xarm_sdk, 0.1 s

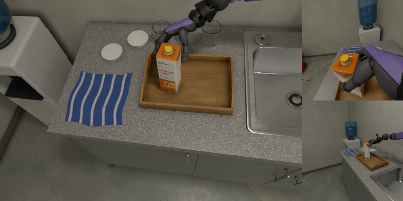R 706 81 1108, 17 75 -64, 97 -23 -2, 91, tips 16 -5 123, 21 102 119, 3 100 124, -13 100 121, -29 100 99. Base. Camera 635 582 1727, 16 -45 -88, -99 -13 -11
arm.set_servo_cartesian([706.5, 80.8, 1108.2, -178.4, -50.4, 75.4])
arm.set_gripper_position(834)
arm.move_thumb(15.7, -5.1, 122.9)
arm.move_index(21.0, 102.3, 119.4)
arm.move_middle(3.4, 100.3, 123.6)
arm.move_ring(-13.0, 100.3, 120.9)
arm.move_little(-28.7, 100.1, 98.9)
base.move(0.0, 0.0, 0.0)

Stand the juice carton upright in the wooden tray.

arm.set_servo_cartesian([705.7, 76.7, 1115.9, -178.3, -50.4, 75.3])
arm.set_gripper_position(850)
arm.move_thumb(14.7, -10.7, 122.1)
arm.move_index(21.0, 103.0, 119.3)
arm.move_middle(3.9, 104.7, 123.3)
arm.move_ring(-12.9, 104.2, 119.8)
arm.move_little(-28.6, 101.1, 98.4)
base.move(0.1, 0.0, 0.0)
